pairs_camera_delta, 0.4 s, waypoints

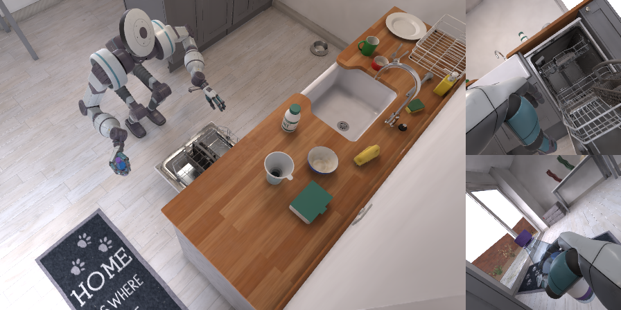R -642 97 1931, 68 73 -7, -69 61 -38, 6, tips 23 43 150, 31 75 151, 6 64 151. L -110 -341 2314, 39 78 49, -59 -19 78, 85, tips 22 -5 153, 30 -111 155, 6 -111 154. Base. Camera 2147, 5 -48 -87

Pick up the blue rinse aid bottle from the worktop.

R: position x=+0 y=+1 z=+0 rotation rx=+0.3 ry=-0.2 rz=+0.1 grip=-6 thumb thumb_x=+10 thumb_y=+44 thumb_z=-23 index index_x=-1 index_y=-17 index_z=-5 middle middle_x=+1 middle_y=-9 middle_z=-4 | L: position x=+0 y=+1 z=+0 rotation rx=+0.2 ry=-0.2 rz=+0.1 grip=-1 thumb thumb_x=+0 thumb_y=-1 thumb_z=-1 index index_x=+0 index_y=+0 index_z=+0 middle middle_x=+0 middle_y=-1 middle_z=+0 | base forward=-18 left=+6 turn_left=+0.2
